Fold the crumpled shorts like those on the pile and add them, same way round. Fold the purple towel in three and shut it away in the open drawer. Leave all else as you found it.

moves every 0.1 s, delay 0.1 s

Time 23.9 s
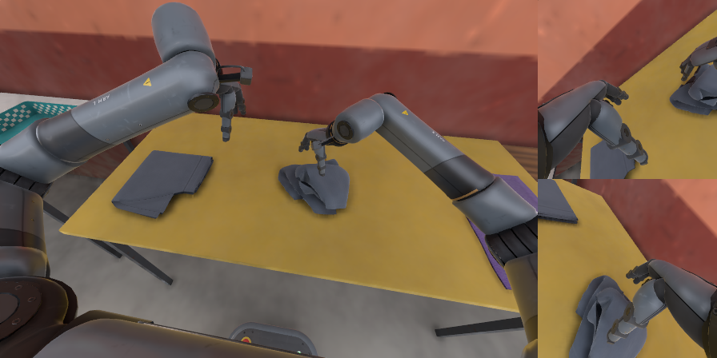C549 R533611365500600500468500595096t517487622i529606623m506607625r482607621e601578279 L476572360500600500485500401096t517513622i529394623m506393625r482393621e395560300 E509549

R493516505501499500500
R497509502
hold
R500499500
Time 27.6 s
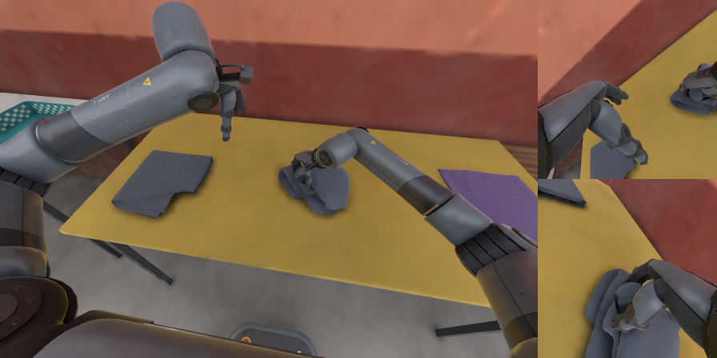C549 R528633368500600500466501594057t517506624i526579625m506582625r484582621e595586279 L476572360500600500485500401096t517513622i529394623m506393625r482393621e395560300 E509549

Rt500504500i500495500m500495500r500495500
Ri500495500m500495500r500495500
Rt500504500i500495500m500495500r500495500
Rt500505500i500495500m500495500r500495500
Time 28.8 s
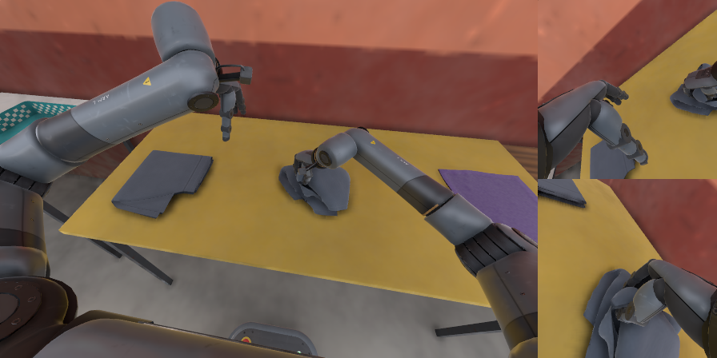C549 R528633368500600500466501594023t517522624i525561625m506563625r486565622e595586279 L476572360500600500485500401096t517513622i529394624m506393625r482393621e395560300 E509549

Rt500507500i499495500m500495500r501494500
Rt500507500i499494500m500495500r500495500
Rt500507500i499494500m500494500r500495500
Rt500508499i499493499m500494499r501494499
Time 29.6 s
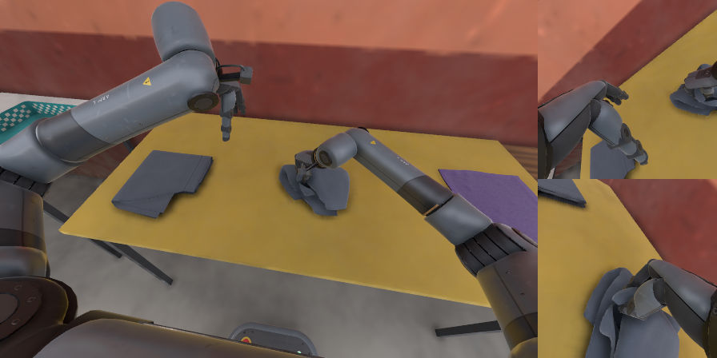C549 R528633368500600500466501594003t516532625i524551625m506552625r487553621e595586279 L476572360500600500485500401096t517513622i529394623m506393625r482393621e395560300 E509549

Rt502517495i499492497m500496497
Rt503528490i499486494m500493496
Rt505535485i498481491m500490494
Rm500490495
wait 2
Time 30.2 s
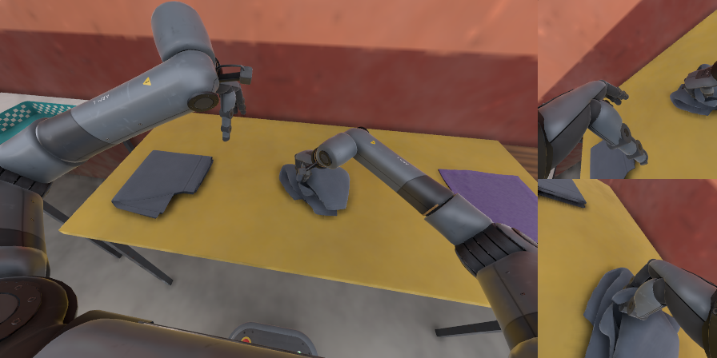C549 R528633368500600500466501594001t516534624i524551625m506553625r487549622e595586279 L476572360500600500485500401096t517513622i529394623m506393625r482393621e395560300 E509549

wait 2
R500495500500501501500
R501490500
R503486500500502500500
R503483499500503500500e502497500
R504479499501503500500
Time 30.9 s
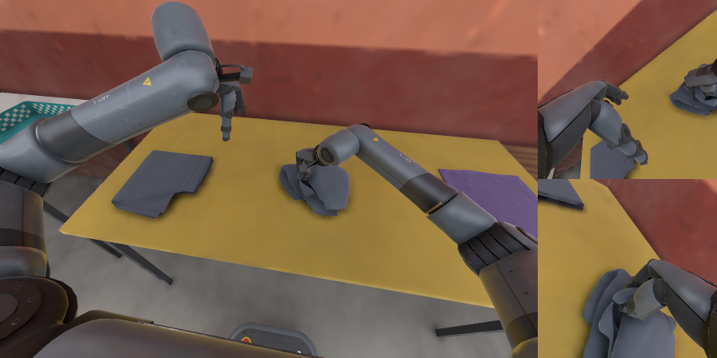C549 R529630368500600499467500595001t516534624i524551625m506553625r487549622e596585279 L476572360500600500485500401096t517513622i529394623m506393625r482393621e395560300 E509549

R505477500501503500500
R507475500500503500500
R508472500500504500500
R509472499500504500500
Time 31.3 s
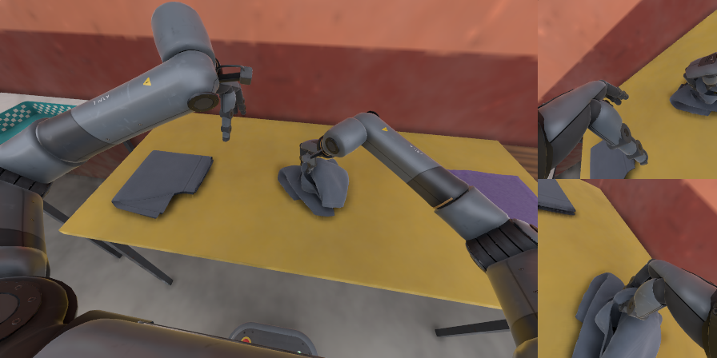C549 R531620368500600500472500596001t516534624i524551625m506553625r487549622e598582279 L476572360500600500485500401096t517513622i529394623m506393625r482393621e395560300 E509549

R510472499500504500500
R511472499500505500500
R512473500500505500500e504492500
R513474499500505500500
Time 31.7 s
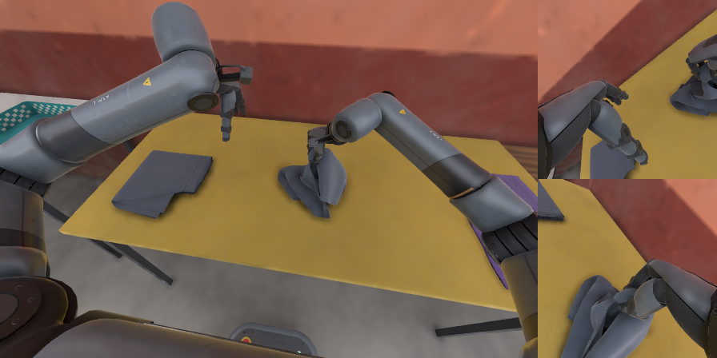C549 R536608368499600501478499598001t516534624i524551625m506553625r487549622e601577279 L476572360500600500485500401096t517513622i529394623m506393625r482393621e395560300 E509549

R515475499500505500500
R516475499499505499500
R517475499499505499500
R519475499500505500500
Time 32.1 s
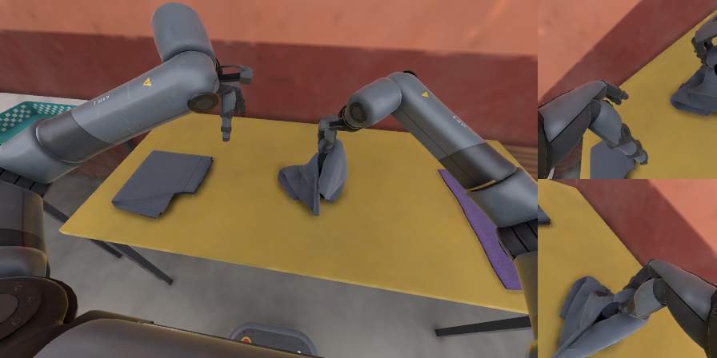C549 R542598367499600500486500599001t516534624i524551625m506553625r487549622e603573279 L476572360500600500485500401096t517513622i529394623m506393625r482393621e395560300 E509549

R520475499500505500500
R521476499500505499500
R522477498500505499500
R522477498500505500500
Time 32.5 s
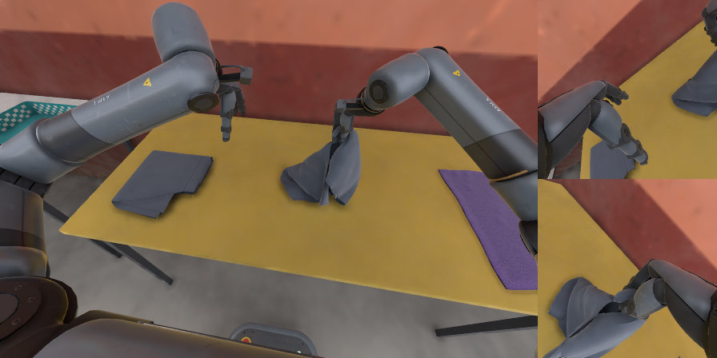C549 R550588367500600500493500600001t516534624i524551625m506553625r487549622e607567277 L476572360500600500485500401096t517513622i529394623m506393625r482393621e395560300 E509549

R524478498499505500500
R525479498499505500500e506492495
R525480498500505500500e506494494
R523482499500504499500
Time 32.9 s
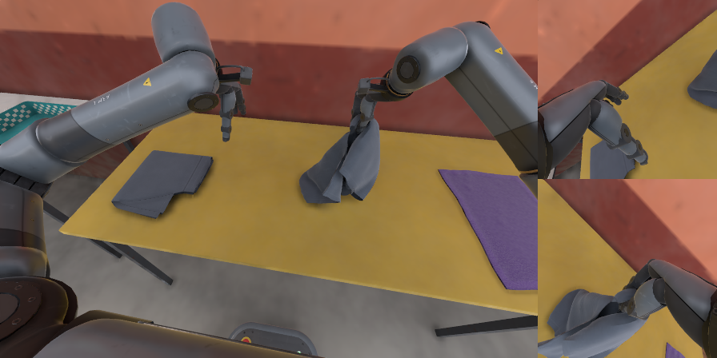C549 R561578366499600500500500600001t516534624i524551625m506553625r487549622e610563275 L476572360500600500485500401096t517513622i529394623m506393625r482393621e395560300 E509549

R521484499500504499500
R519486498500504500500
R516488498500503500500
R513491499500502500500
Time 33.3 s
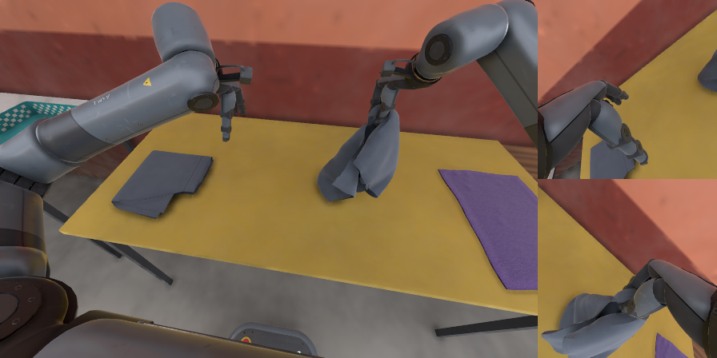C549 R570572365499600500507500600001t515534624i524551625m506553625r487549622e612560272 L476572360500600500485500401096t517513622i529394623m506393625r482393621e395560300 E509549

R511493499500502500500
R506496499
hold
hold
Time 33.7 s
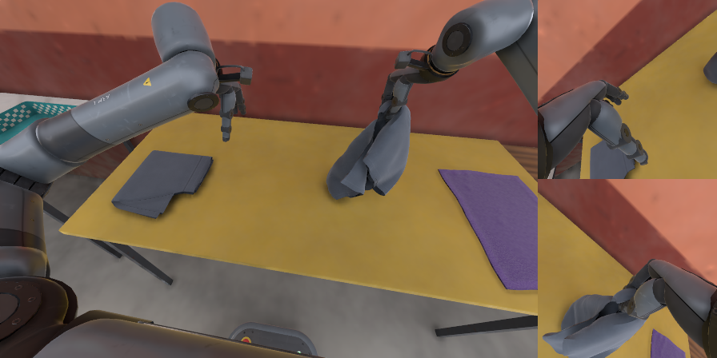C549 R574569365499600500509500600001t515534624i524551625m506553625r487549622e613559271 L476572360500600500485500401096t517513622i529394623m506393625r482393621e395560300 E509549

hold
hold
hold
hold
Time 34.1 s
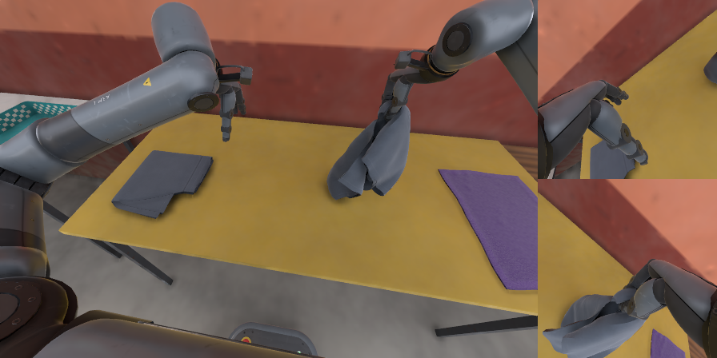C549 R574569365499600500509500600001t515534624i524551625m506553625r487549622e613559271 L476572360500600500485500401096t517513622i529394624m506393625r482393621e395560300 E509549

hold
hold
hold
hold
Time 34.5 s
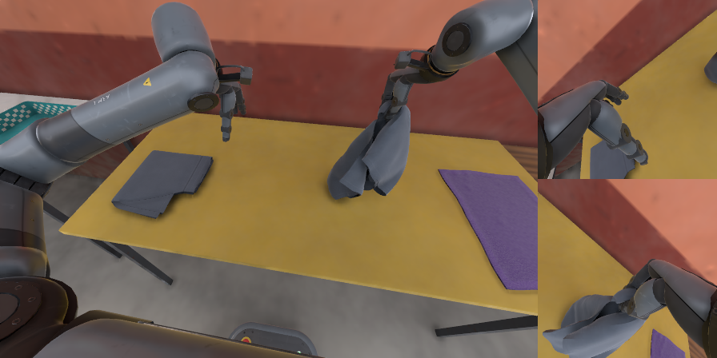C549 R574569365499600500509500600001t515534624i524551625m506553625r487549622e613559271 L476572360500600500485500401096t517513622i529394623m506393625r482393621e395560300 E509549

hold
hold
hold
hold
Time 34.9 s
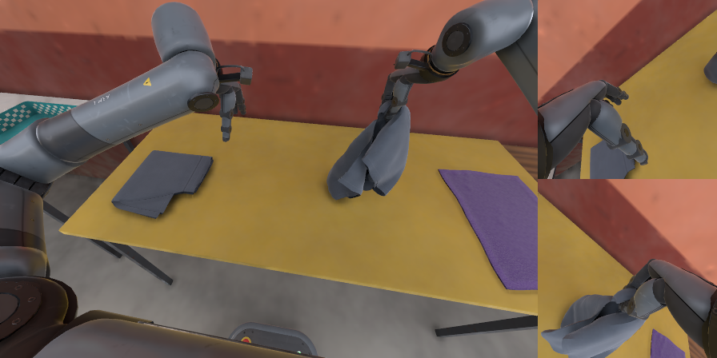C549 R574569365499600500509500600001t515534624i524551625m506553625r487549622e613559271 L476572360500600500485500401096t517513622i529394623m506393625r482393621e395560300 E509549

hold
hold
hold
hold
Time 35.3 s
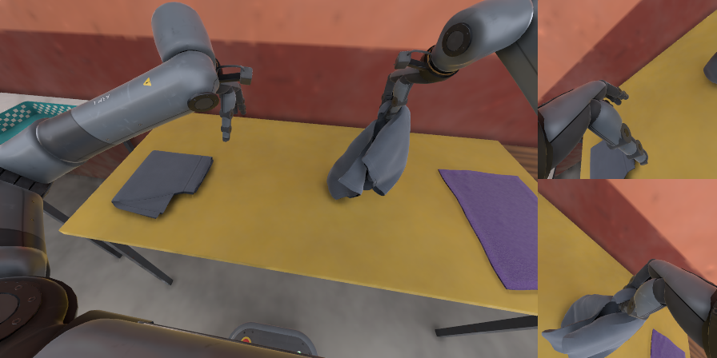C549 R574569365499600500509500600001t515534624i524551625m506553625r487549622e613559271 L476572360500600500485500401096t517513622i529394623m506393625r482393621e395560300 E509549

hold
hold
hold
hold
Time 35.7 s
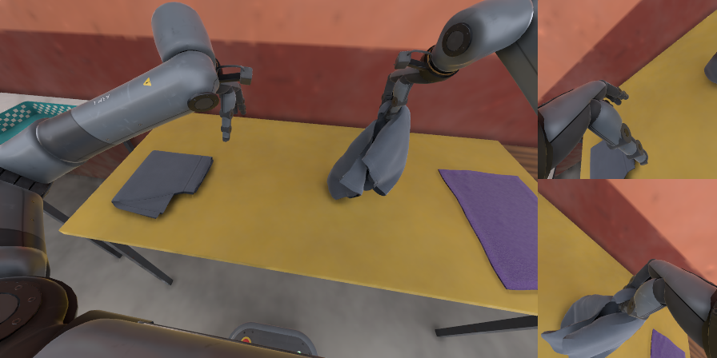C549 R574569365499600500509500600001t515534624i524551625m506553625r487549622e613559271 L476572360500600500485500401096t517513622i529394624m506393625r482393621e395560300 E509549

hold
hold
hold
hold
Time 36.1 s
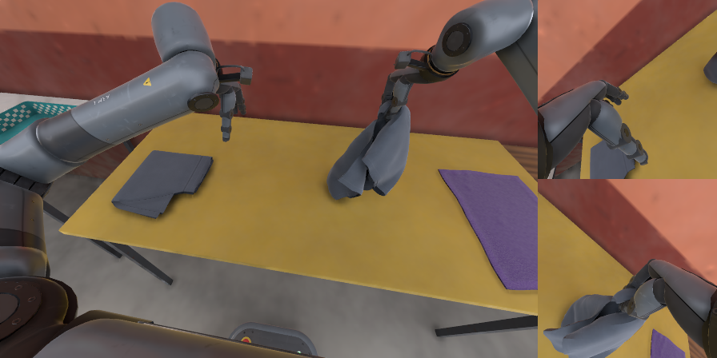C549 R574569365499600500509500600001t515534624i524551625m506553625r487549622e613559271 L476572360500600500485500401096t517513622i529394623m506393625r482393621e395560300 E509549

hold
hold
hold
hold
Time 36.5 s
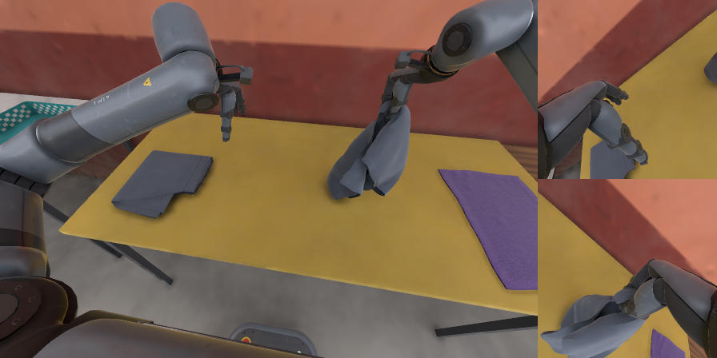C549 R574569365499600500509500600001t515534624i524551625m506553625r487549622e613559271 L476572360500600500485500401096t517513622i529394623m506393625r482393621e395560300 E509549

hold
hold
R505500498 L504501499
R511501497500501500500 L509503499t500499500r500501500
R516503496500502500500 L514504500500499500500i500501500m500501500
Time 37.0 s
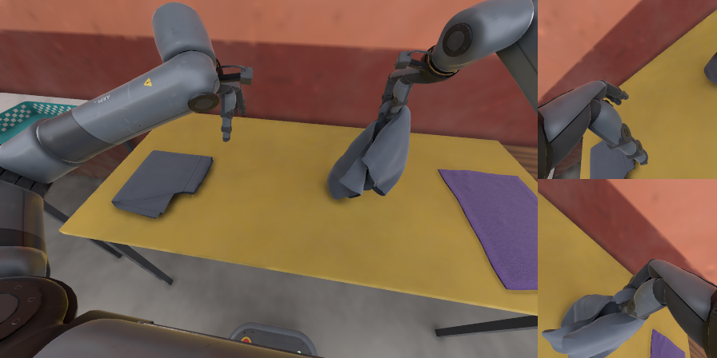C549 R575569365499600500509500600001t515534624i524551625m506553625r487549622e614559270 L477572359500600500485500401096t517513622i529394623m506393625r482393621e396560301 E509549

R519504495500503499500 L518505500t500501500i500501500m500501500r500502500
R523506494500503499500 L521506499500499500500t500500501i500501500r500501500
R525507493500503500500 L524509499500499500500t500499501i500501501m500502500r500501500
R527509492499504500500e508504484 L526510499500498500500r500501500
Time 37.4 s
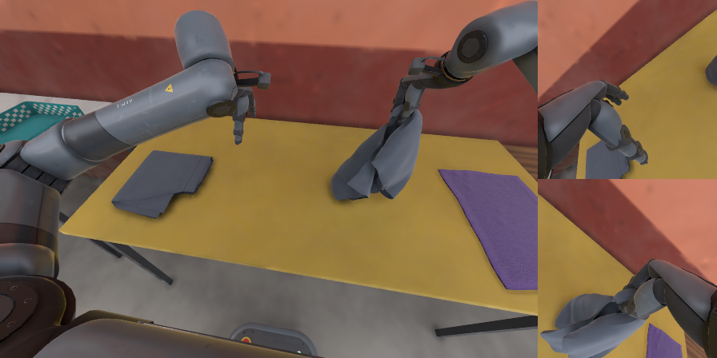C549 R583572363500600500513500599001t515534624i524551625m506553625r487549622e617559265 L484575359500600500486500401096t517513622i529395624m506394625r482395621e401562305 E509549

R529511491499504500500e508506482 L528511499500498500500t500498501i500502501m500502500r500502500
R530513491500504499500 L529512499t500495501i500503501m500503500
R529513492500505499500 L529513500501499500500t500498501i500502501m500502500r500502500
R527513492500505500500 L528514499501498500500r500501500
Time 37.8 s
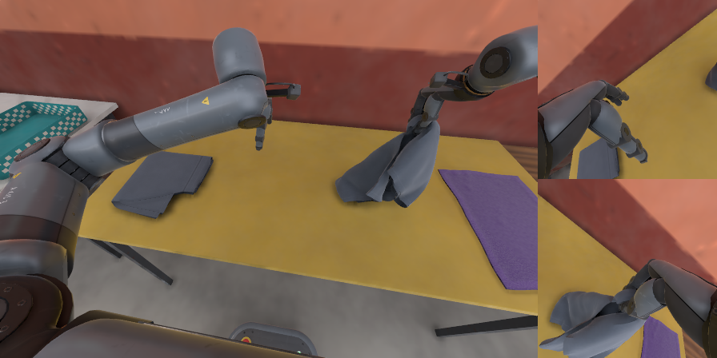C549 R595577359500600500519500598001t515534624i524551625m506553625r487549622e620561257 L496580359500600500488500401096t517510623i529397625m506396625r482397621e410564311 E509549

R526514492500504500500 L527514499500498500500r500501500
R525515492499504499500 L527514500500498499500t500497501i500502500m500502500r500501500
R525515492499505499500 L528515500500498499500t500499500i500500499r500502500
R524516492500505500500 L528516500500498500500t500496501i501500500
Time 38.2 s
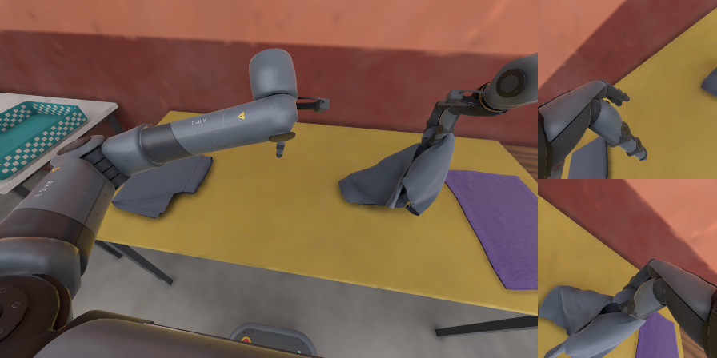C549 R607583356500600500525500597001t515534624i524551625m506553625r487549622e623561250 L508586359500600500491500400092t517508624i528400626m506398624r482398621e421567315 E509549

R523518492500504500500 L527517499500498500500t500490502i500502500m500504500r500502500
R523520492500504500500 L526517499t499500500i500497499m500501500
R522521492500504500500e502506487 L526517500501498499500t500497500i500497499m500501500r500502500e522503504
R521522493500504499500 L526519500500497499500t500504499i501494498e523503503
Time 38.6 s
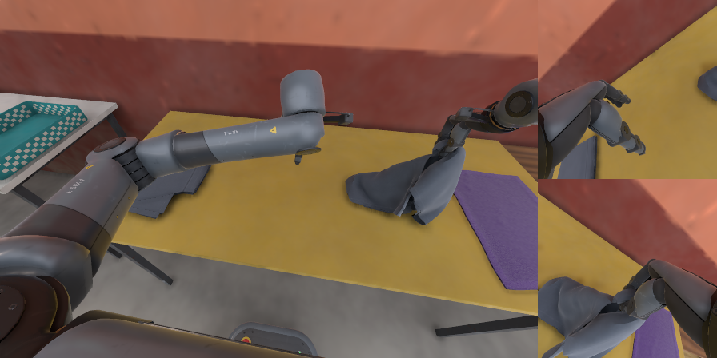C549 R617591353500600500532500595001t515534624i524551625m506553625r487549622e624561244 L520593359500600500494500400081t517501625i528406627m506401624r483400621e432569317 E509549

R520522493500505499500 L525520500500498500500t500501500m500501500r500502500
R519522493500505500500 L524519499500498500500t500492501i501500500m500504500
R516521494500504500500 L522517499t500500499i500498498m500502500
R513518495500503500500 L519515499500499500500
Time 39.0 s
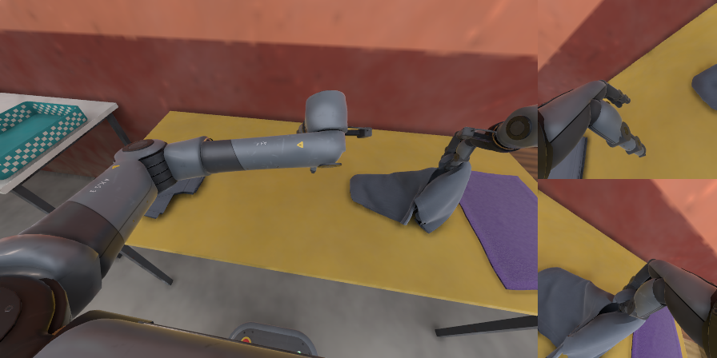C549 R626601350500600500538500592001t515534624i524550625m506553625r487549622e625563239 L531602359500600500497500400082t517502625i528405627m506402624r483402621e442571318 E509549

R510516496500502500500 L515514500501499500500t500505498r500501500
R508513496500502499500 L512511500501498499500t500499500i500497499m500501500
R506510497 L509509500t500501500i500501500m500500501
R503505498500501500500 Li500501500m500499500
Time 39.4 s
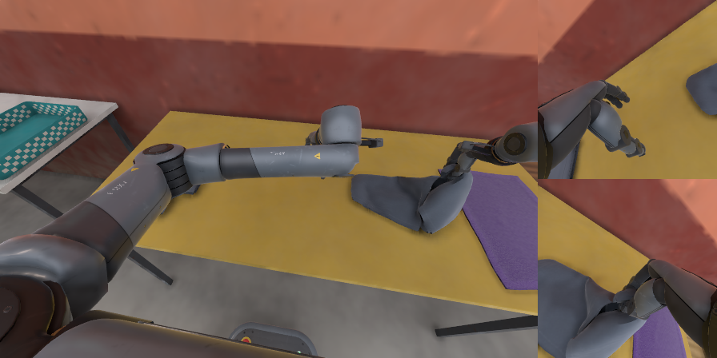C549 R631609348501600500542500591001t515534624i524550625m506553625r487549622e625565237 L539608359500600500500500400083t517503624i528403625m506403624r483403621e449573318 E509549

R501502499 L501501500t500501500m500499500
hold
hold
hold
hold
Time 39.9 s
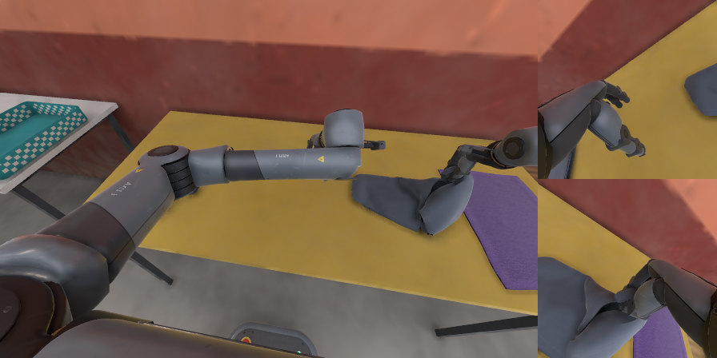C549 R632610348500600500542500591001t515534624i524550625m506553625r487549622e625565236 L540609359500600500500500400083t517503624i528404625m506403625r483403621e450573317 E509549

Rt505528488i499486494m500493496r500502500
Rt503509496i500504500m500507499r499510501
Rt502486500i502520501m500521500r498526501
Rt501477501i503528500m500523500r498527500
Rt501475500i503527499r498518499
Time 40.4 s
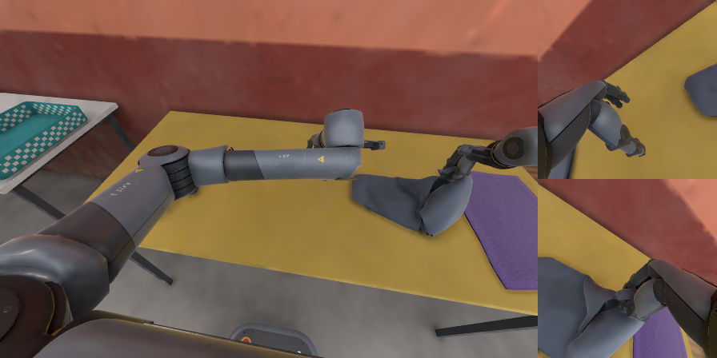C549 R632610348500600500542500591017t517530623i525562626m506566625r486566623e625565236 L540609359500600500500500400083t517503624i528404625m506403625r483403621e450573317 E509549

Rt500487500i501514499m500511500r499508498
Rt500496499m500505499r500505499
hold
Rt500501500i500499500m500501500
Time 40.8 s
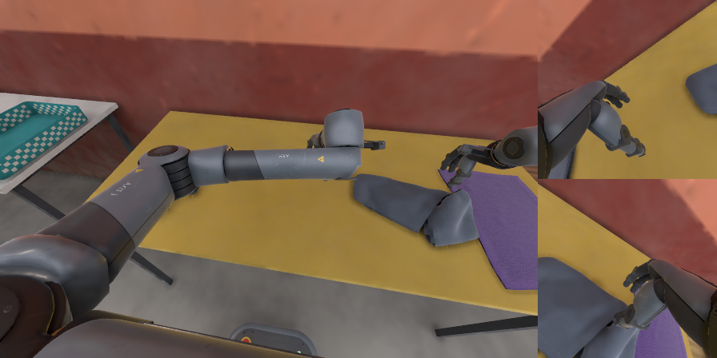C549 R632610348500600500542500591052t517512623i527582625m506580625r484580621e625565236 L540609359500600500500500400083t517503624i528404625m506403625r483403621e450573317 E509549

hold
hold
hold
R501495499t500497500i500503500m500503500r500503500
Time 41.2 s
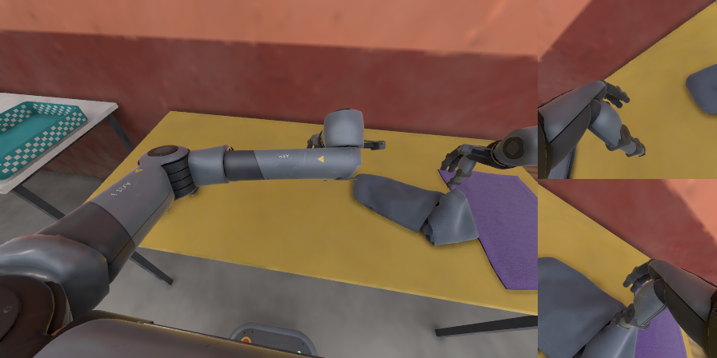C549 R632610348500600500542500591052t517512624i527581625m506581625r484581621e625565236 L540609359500600500500500400083t517503624i528404625m506403625r483403621e450573317 E509549

R503489498500501500500
R504483497t500492500i501508500m500508500r499508500
R505478495500502500500t500498500i500502500m500502500r500502500
R506475494500502500500t500494500i501506500m500506500r499506500e501492497
